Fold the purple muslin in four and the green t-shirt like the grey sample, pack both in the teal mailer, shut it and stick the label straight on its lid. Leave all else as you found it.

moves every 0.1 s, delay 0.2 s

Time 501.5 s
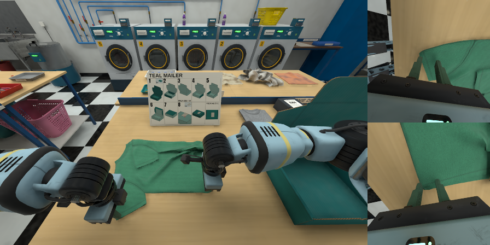C541 R525623298501600500501500600033e600557292 L449623279500600499501501600032e374556269 E500542

R500504500
hold
R500500500499500500500
hold
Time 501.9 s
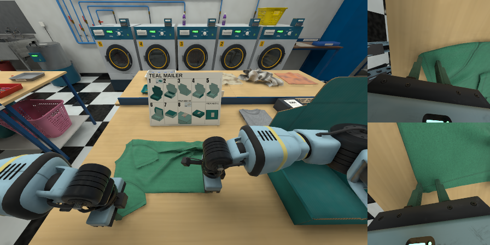C541 R525626298501600500501500600033e600558292 L448626278500600500501500600032e374557269 E500542

hold
L500501500
R500501500
R500503500 L500502500
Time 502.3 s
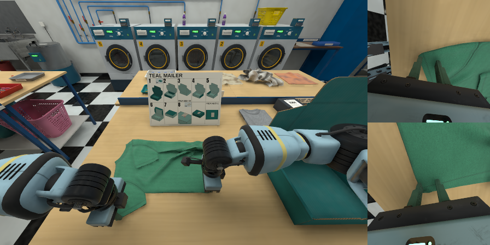C541 R525626298501600499501501600033e600558292 L448626278500600500501500600032e374557269 E500542

R500503500 L500503500
R500503500 L500503500
R500503500 L500503500
R500503500
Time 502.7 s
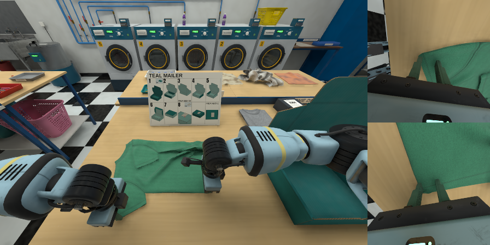C541 R525627299500600500501500600033e600559292 L448626279500600500501500600032e374558269 E500542

hold
R500503500500500500495 L500503500500500500496
hold
L500502500
hold
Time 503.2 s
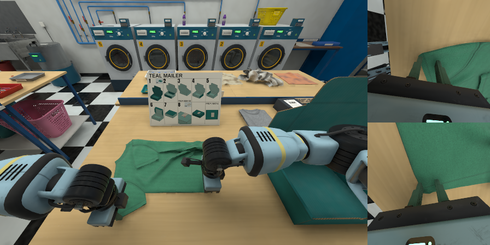C541 R525627299500600500501500600028e600559292 L448627279500600500501500600032e374558269 E500542

R501502500499500500496 L500502500500499500495
hold
R501503500500500500496 L499503500500500500496
hold
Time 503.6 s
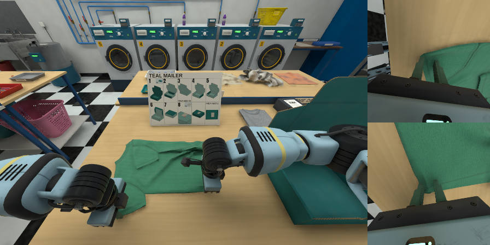C541 R525627299500600500501500600024e600559292 L448626279500600500500500600024e374558269 E500542

R500503499500500500495 L500502500500500500495
hold
R500503500499500500496 L500503501499500500496
hold
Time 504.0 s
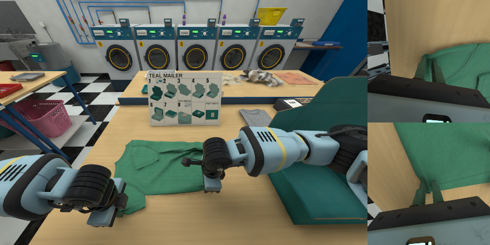C541 R525627299500600500501500600016e600559292 L448626279500600500501500600016e373558269 E500542

R501502500500500500496 L499502501500500500496
hold
R500503500500500499497 L500502500500500500497
hold
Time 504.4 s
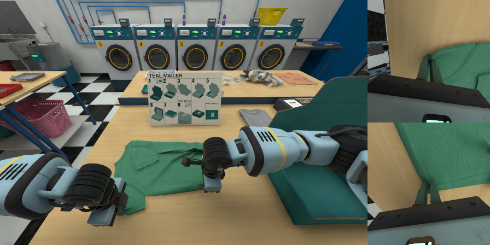C541 R525627299500600500501500600009e600559291 L448626279500600500501500600008e373558269 E500542

L500503500
hold
hold
R500503500499500500490
L500502500
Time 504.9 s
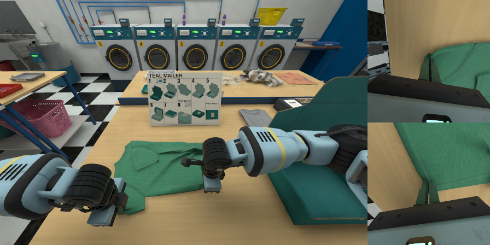C541 R525627299501600500501499600005e600559292 L448627279500600500501500600003e373558269 E500542

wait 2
R501502500
L500503500
R500503500
hold
L499502500
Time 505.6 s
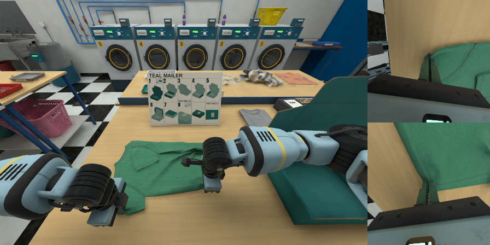C541 R525627299501600500500500600004e600559292 L448627279500600500501500600003e373558269 E500542

hold
L500503500
hold
hold
hold
L500502500
hold
hold
L500503500
hold
hold
L500502500
hold
hold
L500503500
hold
hold
L500502500
hold
hold
L500503500
hold
hold
L500502500
hold
hold
L500503500
hold
hold
L500502500
hold
hold
L500503500
hold
hold
L500502500
hold
hold
L500503500
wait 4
R501501500 L500498500
R501499500 L500494500
R500497500500501501500 L500491501499500500500
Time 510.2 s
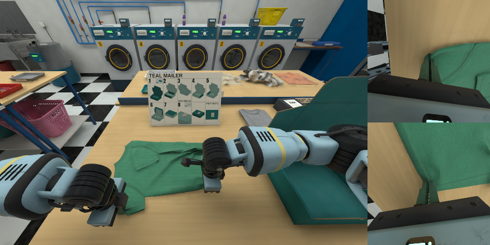C541 R525627299501600500500500600004e600559292 L448626279500600500501500600003e373558269 E500542

R500496500 L500488501
R500495501 L500487502
R500494501 L500486503499500500500
R500494502 L500485505
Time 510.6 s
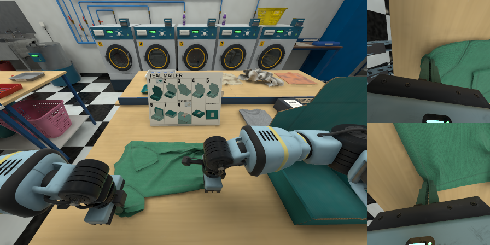C541 R525625299500600500501500600004e601558291 L448621279500600499501501600002e373556269 E500542

R500495502 L500484506499500500500
R500495502 L500483509499500500500
R500494503 L500482512
R500493505 L500481515499500500500
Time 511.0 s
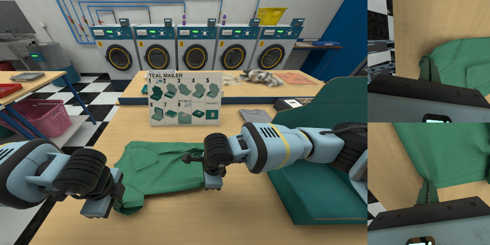C541 R526623299500600500501500600004e601557291 L448615281500600498501502600002e373553269 E500542

R500494505 L500482517
R500494506 L501482519e504488506
R500494506 L501483521e506488507
R500495507 L501485523
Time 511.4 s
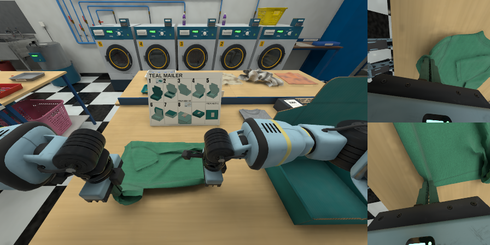C541 R526620301500600500501500600004e601555292 L449607288500600496501504600002e374549271 E500542

R500496508 L500488525501500500500
R500496507 L500491525
R500496507 L501491524502500500500
R500498507 L501493522
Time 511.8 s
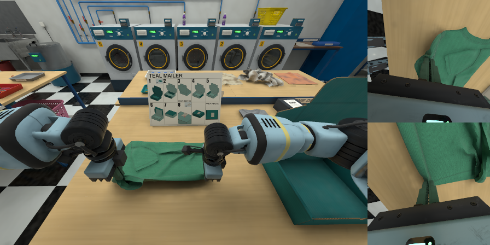C541 R526618304500600500501500600004e601554292 L449601298500600497501503600002e376545274 E500542

R500499506 L500496521
R500499506 L500498519501500500500
R500499505 L500499516
R500499504 L501500514
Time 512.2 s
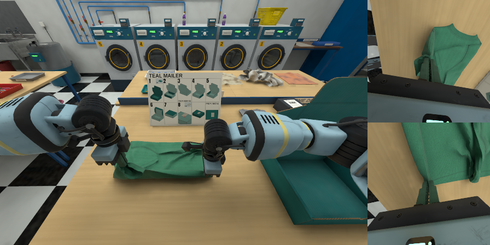C541 R526617307500600500501500600004e600553292 L449598308500600499501501600002e379544277 E500542

R500499504 L501500513
R500500504 L500500512501500500500
R500500503 L500500510e503496503
L500500506
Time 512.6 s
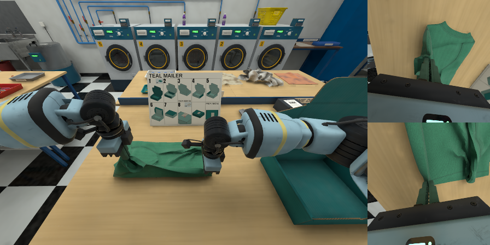C541 R526617309500600500501500600004e600553292 L449598314500600499501501600002e381545279 E500542

hold
R500500500
hold
hold
hold
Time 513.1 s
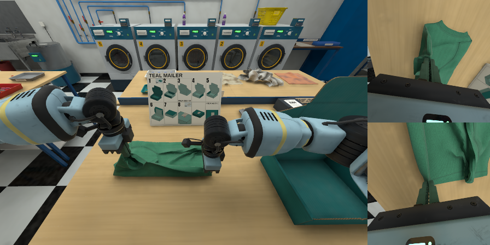C541 R526617310500600500501500600004e600553292 L449598316500600500501500600002e382543279 E500542

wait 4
R500500501 L500500505
R500499503 L500500510500500501500
R499499504 L501501513
R499499505 L501502514
R500500505 L501503516
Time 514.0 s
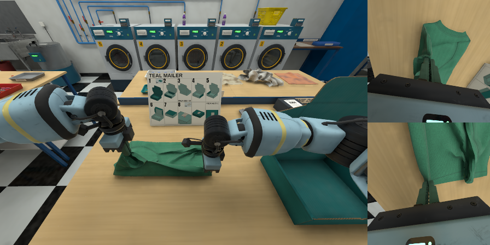C541 R526617310500600500501500600004e600553293 L449598318500600500501500600002e383543280 E500542

R500500506 L500504518
R500502506 L500507521
R500503507 L501510522
R500504507 L501514522
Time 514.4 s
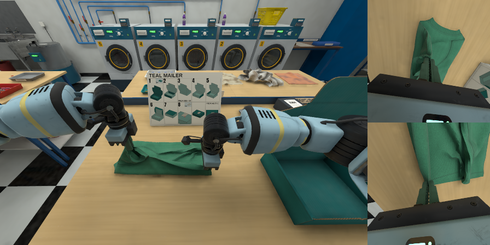C541 R526616313500600500501500600004e599553293 L450599325500600500501500600002e386544283 E500542

R500504506 L500515522
R500505506 L500517520
R500505506 L500519518
R500505504 L501520515
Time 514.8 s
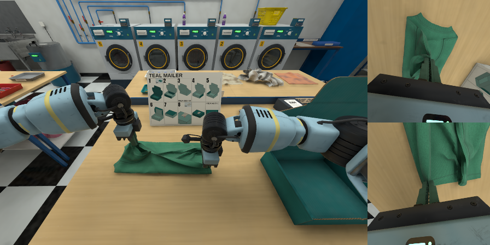C541 R526618316500600500501500600004e598554293 L450605336500600500501500600002e392548287 E500542

R500506503 L500519512
R500506503 L500518508
R500505502 L500516506
R500504501 L500515503
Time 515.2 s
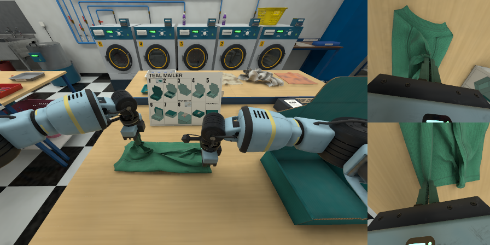C541 R526620317500600500501500600004e597555293 L450613341500600500501500600002e395551289 E500542

R500504500 L500512502
R500504500 L500510501
R500503500 L500509501
L500506500
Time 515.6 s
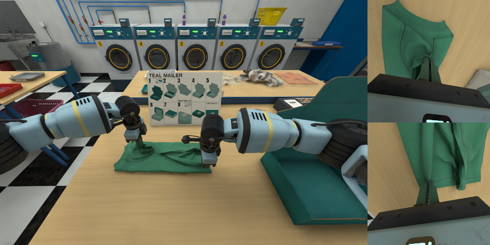C541 R526622318500600500501500600004e597556293 L450620343500600500501500600002e397555290 E500542

hold
R500500500
hold
hold
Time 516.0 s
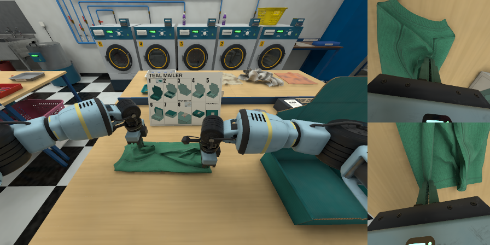C541 R526623318500600500501500600004e597556293 L450622343500600500501500600002e397555290 E500542

R500498498 L500495497
R500497496 L500491492e495492498
R500496495 L500488489
R500495494500499500500 L500488488
R500495493 L500488488
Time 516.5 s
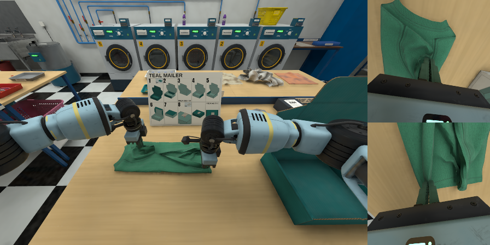C541 R525622317500600500501500600004e597556293 L450620342500600500501500600002e396554289 E500542

R501496493 L500488488
R501497494 L500492490
R500498497 L500496494
R499501499 L500501498
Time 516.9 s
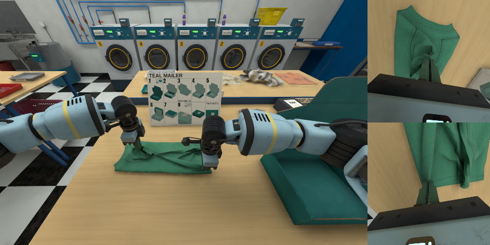C541 R526621314500600500500500600004e598555293 L450615336500600500501500600002e392551287 E500542

R500502500 L500505501
R500504500 L500509503
R500504501e498498501 L500511504
R500505501 L500512505
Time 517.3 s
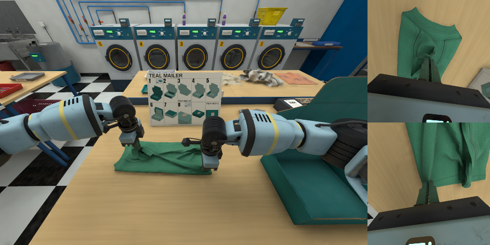C541 R526621314500600500500500600004e598555293 L450615335500600500500500600002e391551287 E500542

R500504502 L500512505
R500505502 L500512506
R500504502 L500510505500501500500
L500506503
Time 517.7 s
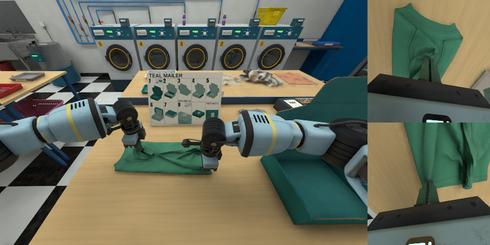C541 R526623314500600500500500600004e598555293 L450620337500600500500500600002e393554288 E500542

hold
hold
hold
hold
R500501500500500500512 L500499501500500500513
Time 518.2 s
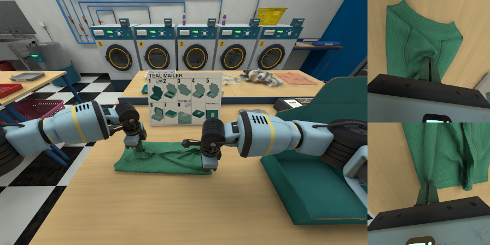C541 R526624315500600500500500600004e598556293 L450623339500600500501500600002e394555288 E500542

R500502501
R500502506 L502499506
R500501512 L503500512
R500501515 L504500516
